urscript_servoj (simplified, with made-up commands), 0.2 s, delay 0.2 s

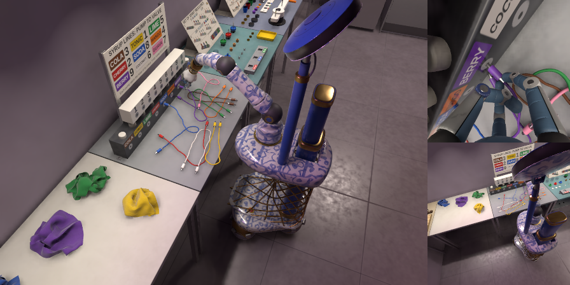R joints 0 47 -36 82 58 45 115, 677 -192 916, 46 5 -88, -88 -8 -47, 20, tips 0 28 101, 10 10 146, -10 8 147. Torso joints 497. Base. Camera -143 1226 2169, 27 -62 -74, -92 -39 -1
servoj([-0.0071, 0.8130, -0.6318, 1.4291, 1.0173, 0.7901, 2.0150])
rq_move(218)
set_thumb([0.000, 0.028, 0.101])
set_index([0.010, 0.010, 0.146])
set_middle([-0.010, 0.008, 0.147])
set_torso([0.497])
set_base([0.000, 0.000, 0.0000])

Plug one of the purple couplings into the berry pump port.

servoj([0.0000, 0.8626, -0.6378, 1.3282, 1.0035, 0.8230, 2.0752])
rq_move(238)
set_index([0.003, 0.004, 0.142])
set_middle([-0.001, 0.005, 0.143])
set_base([0.000, 0.000, 0.0002])
